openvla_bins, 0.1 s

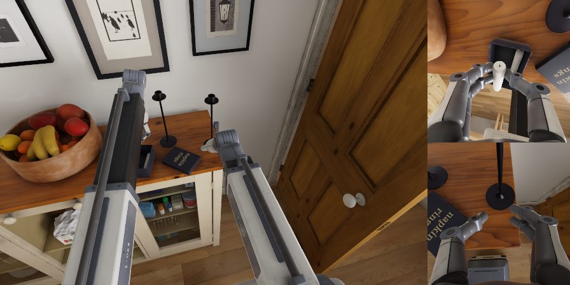R 2 18 907, -14 9 98, 97 -17 16, 38, tips 0 -28 145, 12 27 147, -12 27 146. L -303 -7 850, -20 79 58, 97 8 23, 14, tips 0 16 145, 12 -15 147, -12 -15 146. Camera 1648, 0 -70 -71

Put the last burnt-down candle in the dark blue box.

128 128 128 128 128 128 77 128 128 128 128 128 128 128 128 128 128 135 134 129 128 127 0 128 128 128 128 128 128 128 128 128
